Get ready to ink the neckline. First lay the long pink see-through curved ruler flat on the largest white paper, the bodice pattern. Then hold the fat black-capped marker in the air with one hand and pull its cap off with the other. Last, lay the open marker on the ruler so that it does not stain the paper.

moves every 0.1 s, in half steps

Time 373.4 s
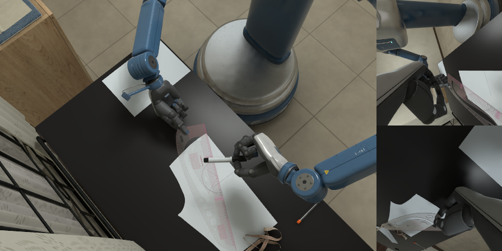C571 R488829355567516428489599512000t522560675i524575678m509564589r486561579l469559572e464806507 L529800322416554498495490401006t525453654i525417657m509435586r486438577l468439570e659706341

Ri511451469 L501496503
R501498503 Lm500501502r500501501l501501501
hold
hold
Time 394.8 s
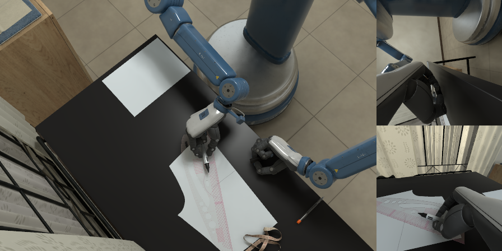C571 R507844338509585448402500482000t522552676i523584678m509564589r485561580l469559572e470791470 L552847332420557483521500402004t524452654i526418656m509436589r485439579l469441573e660719343

L499506502
L501496503
L499494502
hold
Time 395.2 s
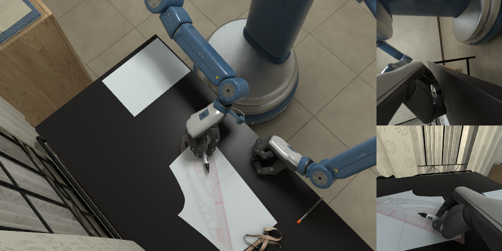C571 R507844338509585448402500482000t522552676i523584678m509564589r485561580l469559572e470791470 L552848332420558483521500402004t524452654i526418656m509436589r485439579l469441573e660720343

Rt507546477i511448470
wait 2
Rt505531488i507464484 Lt502489495i502512494
R501496503t501508498i501491498 Lt501497499i501503499
Rt501500500i500501500 Lt500501500i500499500
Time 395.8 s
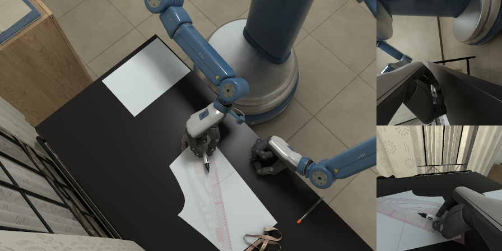C571 R507843338509585448402500482001t522551676i522583678m509564589r485561580l469559572e470791470 L552848331420558483521500402004t524452654i526418656m509436589r485439579l469441573e660720343

Rt500500499i500501500 L499496502
Rt500500499i500501499 Lt500501500i500499500
Rt500500499 Lt500501500
Rt501497500i500503500 L501496503t500504500i499496500
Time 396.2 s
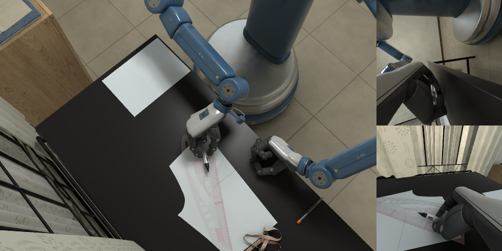C571 R507843338509585448402500482004t522549676i522586678m509564589r485561580l469559572e470791470 L552847331420558483521500402007t524454654i526416657m509436589r485439579l469441573e660720343

Rt500493501i499505500m500499506r500499502l501498503 Lt500506500i499493499m500501506r500502505l501502503
Ri499505500r500497509l501496505 Lt500505500m500501508l501504505
Rt499496501i499502500m499499511r500499507l501497508 Lt501501500m500501508r501504506l501503507
Rt500499500i500499500m499499506r500499504l500499504 Lt501498500m499500508r500501507l500501504
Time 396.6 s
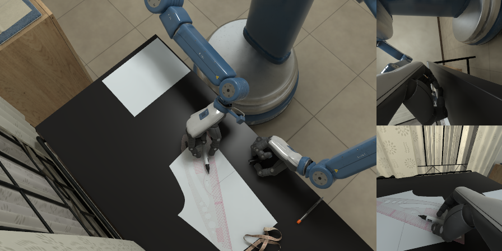C571 R507843338509585448402500482012t522543676i521591678m510562594r486558585l469556576e470791470 L552847331420558483521500402015t524459654i525409656m509437596r486441584l469444576e660719343

Rr500500503l501500502 Lm499501508l501500503
Rt500501500m500500503r500500503l501500502 Lm500500503r500500506l501500502
Rm500500503r500500503 Lm500500503r500500503l501500502
Rm500500503r500500503l500500502 Li500501500m500500502r500500503l500500502
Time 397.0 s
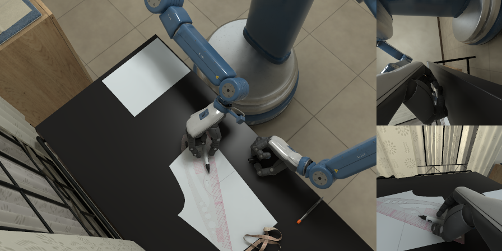C571 R507843338509585448402500482011t522543677i522591678m509561601r486558590l470556581e470791470 L552847331420558483521500402013t525457654i525408656m509438603r486443592l470444581e660719343

R499496502m500500503r500500503l500500503 L501496503r500500502l500500503
R499490502m500500503 L501490503
R501476503m500501503r500499502l501500502e485478482 L501476503l501500502
R500462504i500499500m499501502e473464475 L502460501
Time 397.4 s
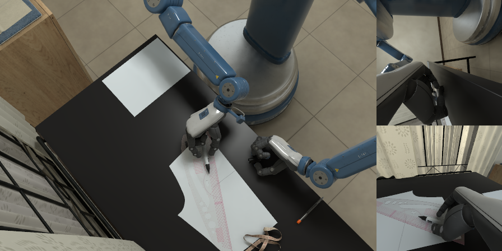C571 R507842338510585448402500482011t522543677i522590678m509561604r486558593l469555584e469789469 L552845331420558483521500402012t525457654i525409656m509439605r486443594l470445584e662719344

R497446505e475466479 L503444499
R494436515m499500501e477476491 L506432494
R482428531e466484506 L515422486
R472428548i501500500e456488520 L523418477
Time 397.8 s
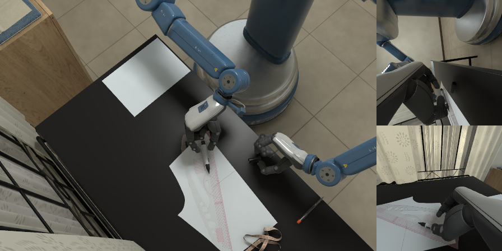C571 R506829341509585448402500482011t522543677i522590678m508561605r486557594l470555584e462784468 L554832329420558482521500402012t525457654i525409656m509439605r486443594l470445584e670713349

R465430559e448488530 L527424474
R463434562e448486532 L525432473
R465444559m499500500e455488529 L521442475
R469450552e463488527 L518454481
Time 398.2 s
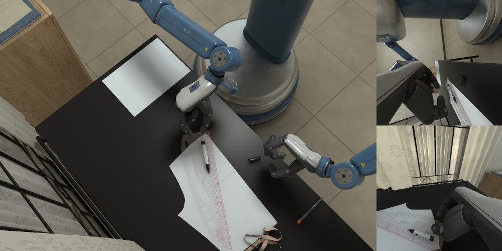C571 R499817352509585447402500482011t522543677i523590678m508562605r486557594l470555584e450781476 L559819324420558483521500402012t525457654i525409656m509439605r486443594l470445584e679710356

R475456543e469490521 L511476490
R480464534m499500500 L503492499
R489482519
Rm499500500
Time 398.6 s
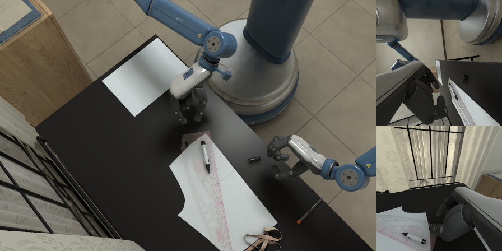C571 R494808360510585448402500482011t522543677i523590678m507562605r486557594l470555584e445780480 L560815322420558483521500402012t525457654i525409656m509439605r486443594l470445584e681710357

Ri501500500
hold
Ri501500500m499500500
Ri502500500
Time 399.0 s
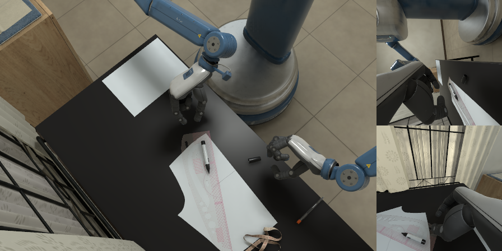C571 R494809360510585448402500482011t522543677i525589678m506562605r486557594l470555584e445780480 L560815322420558483521500402012t525457654i525409656m509439605r486443594l470445584e681710357

hold
Rm499500500
hold
hold
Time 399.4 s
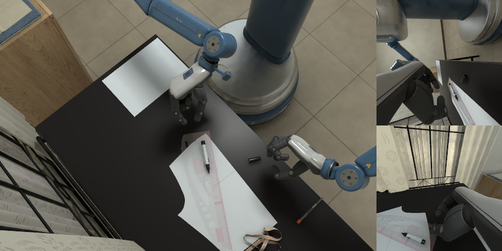C571 R494809360509585448402500482011t522543677i527589678m505562606r486557594l470555584e445780480 L560815322420558483521500402012t525457654i525409656m509439605r486443594l470445584e681710357

hold
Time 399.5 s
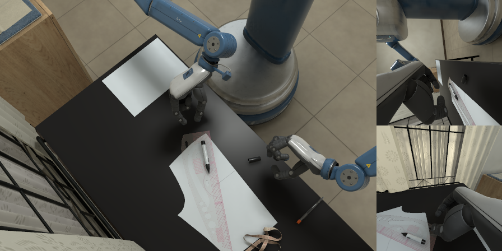C571 R494809360509585448402500482011t522543677i527589678m505562606r486557594l470555584e445780480 L560815322420558483521500402012t525457654i525409656m509439605r486443594l470445584e681710357

hold
hold
Ri500501500m499500500
hold
hold
Ri501501500
Rm499500500
hold
hold
Rm499500500
hold
Ri501500500m499500500
Rm499500500
hold
Rm499500500
Rm499500500
Ri501501500m498500500
done
